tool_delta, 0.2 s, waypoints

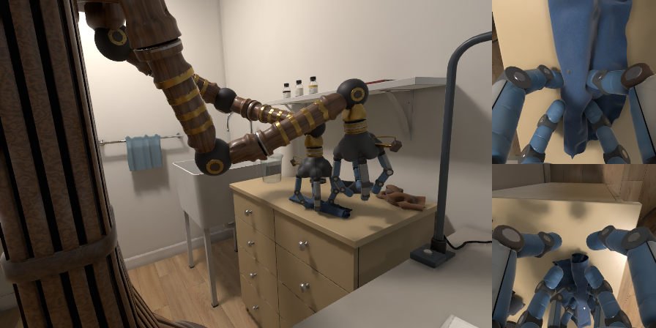R 332 235 715, 15 99 8, -96 12 27, 50, tips 0 -35 179, 35 0 179, 0 35 179, -35 0 179. L 237 327 871, 2 100 1, 19 -2 98, 43, tips 0 33 179, 30 0 179, 0 -30 179, -31 0 179. Base. Camera 494, -1 18 98, 100 7 0

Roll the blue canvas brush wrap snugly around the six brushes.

R500500500500500500501t500500500i500500500m500500500r500500500 L500500500500500500490t500494500i494500500m500506500r506500500
